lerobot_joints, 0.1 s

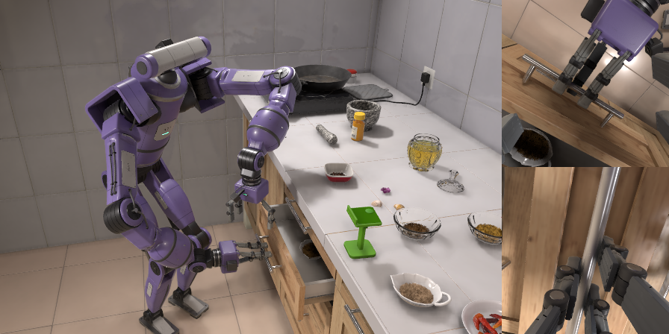R joints 67 49 -92 83 -105 -45 -108, 562 8 685, 60 80 -5, 3 4 100, 12. L joints 128 41 -109 100 -83 61 1, 540 -31 832, 1 3 -100, -99 -16 -1, 126. Torso joints 388. Camera 1377 -1046 1751, -56 68 -47, 77 64 0
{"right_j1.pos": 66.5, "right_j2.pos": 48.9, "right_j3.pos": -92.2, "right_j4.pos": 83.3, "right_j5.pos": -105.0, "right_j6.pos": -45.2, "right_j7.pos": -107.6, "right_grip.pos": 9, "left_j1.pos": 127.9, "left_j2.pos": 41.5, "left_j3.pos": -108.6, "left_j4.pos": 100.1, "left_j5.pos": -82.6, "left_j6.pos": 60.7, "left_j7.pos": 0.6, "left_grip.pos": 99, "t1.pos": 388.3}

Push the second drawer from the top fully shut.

{"right_j1.pos": 69.5, "right_j2.pos": 43.4, "right_j3.pos": -92.0, "right_j4.pos": 77.7, "right_j5.pos": -103.2, "right_j6.pos": -43.2, "right_j7.pos": -106.6, "right_grip.pos": 0, "left_j1.pos": 127.7, "left_j2.pos": 41.4, "left_j3.pos": -108.6, "left_j4.pos": 100.0, "left_j5.pos": -82.6, "left_j6.pos": 60.6, "left_j7.pos": 0.5, "left_grip.pos": 99, "t1.pos": 388.8}
